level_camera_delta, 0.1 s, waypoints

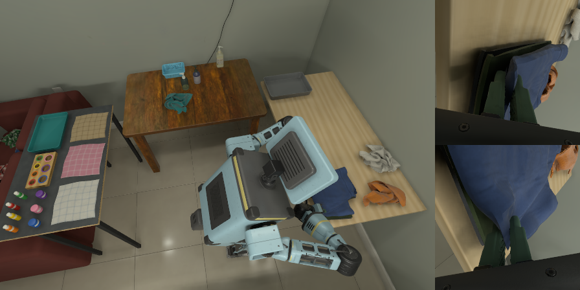R 572 1358 414, 81 57 14, 56 -82 7, 8. L 539 1358 626, 81 56 15, 56 -83 8, 8. Base. Camera 2207, -3 83 55, 100 4 0

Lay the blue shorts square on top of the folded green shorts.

R500499500500500500505 L500499500500500501504 B500500500
